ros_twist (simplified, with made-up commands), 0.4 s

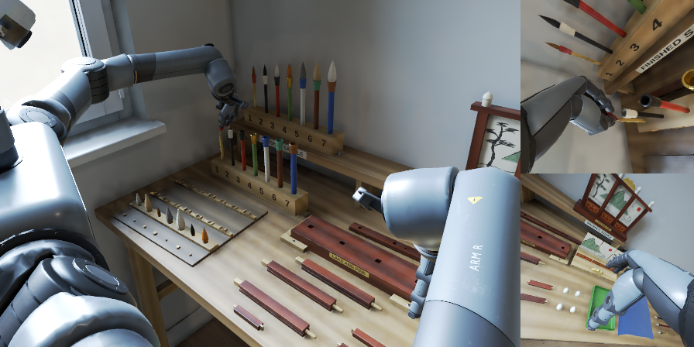R 538 -279 263, 0 0 -100, 100 0 0, 96, tips 17 -13 122, 29 106 123, 6 107 125, -18 107 121. L 613 612 194, -23 35 -91, -80 -60 -3, 4, tips 17 -36 123, 24 -56 124, 6 -56 124, -14 -43 57. Base. Camera 113 -542 711, 41 77 -49, 87 -49 -5

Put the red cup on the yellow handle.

right_twist: {linear: {x: 0.000, y: 0.000, z: 0.000}, angular: {x: 0.00, y: 0.00, z: 0.00}}
right_gripper: {position: 0.096}
right_thumb: {thumb_x: 0.000, thumb_y: 0.000, thumb_z: 0.000}
right_index: {index_x: 0.000, index_y: 0.000, index_z: 0.000}
right_middle: {middle_x: 0.000, middle_y: 0.000, middle_z: 0.000}
right_ring: {ring_x: 0.000, ring_y: 0.000, ring_z: 0.000}
left_twist: {linear: {x: -0.003, y: 0.011, z: -0.025}, angular: {x: -0.01, y: 0.05, z: 0.00}}
left_gripper: {position: 0.000}
left_thumb: {thumb_x: 0.000, thumb_y: 0.000, thumb_z: 0.000}
left_index: {index_x: 0.000, index_y: 0.000, index_z: 0.000}
left_middle: {middle_x: 0.000, middle_y: 0.000, middle_z: 0.000}
left_ring: {ring_x: 0.000, ring_y: 0.000, ring_z: 0.000}
cmd_vel: {linear: {x: 0.000, y: 0.000}, angular: {z: 0.000}}
